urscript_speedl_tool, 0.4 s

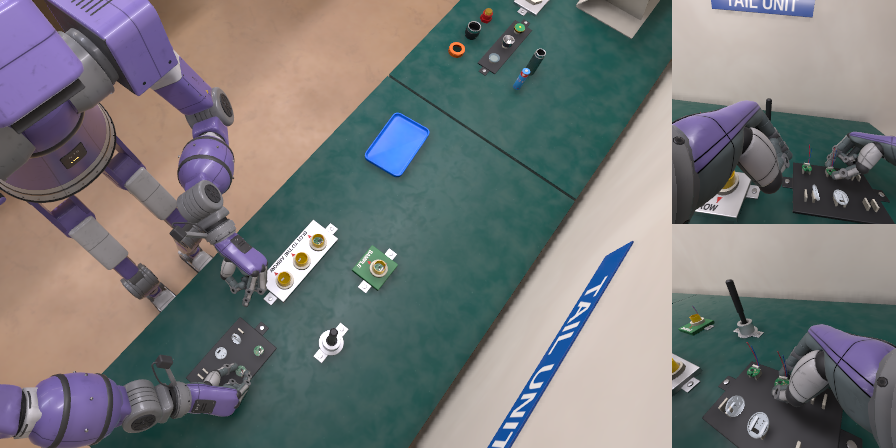R -151 1100 103, 30 77 57, 88 0 -47, 7, tips 15 30 124, 15 61 126, 7 44 68, -10 40 59. L -138 1018 237, -1 71 -71, -93 26 27, 0, tips 21 -44 81, 17 -48 124, 6 -43 75, -10 -40 66. Base. Camera 1128, 4 93 37, 100 -5 0

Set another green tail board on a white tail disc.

speedl(in_tool([0.042, -0.075, -0.020, -0.06, 0.00, 0.10]), a=5) # right
rq_move(255) # right
set_thumb([0.000, 0.000, 0.000]) # right
set_index([0.000, 0.000, 0.000]) # right
set_middle([0.000, 0.000, -0.008]) # right
set_ring([0.000, 0.001, -0.002]) # right
speedl(in_tool([0.000, 0.000, 0.000, 0.00, 0.00, 0.00]), a=5) # left
rq_move(255) # left
set_thumb([0.000, 0.000, 0.000]) # left
set_index([0.000, 0.000, 0.000]) # left
set_middle([0.000, 0.000, 0.000]) # left
set_ring([0.000, 0.000, 0.000]) # left
set_base([0.000, 0.000, 0.000])
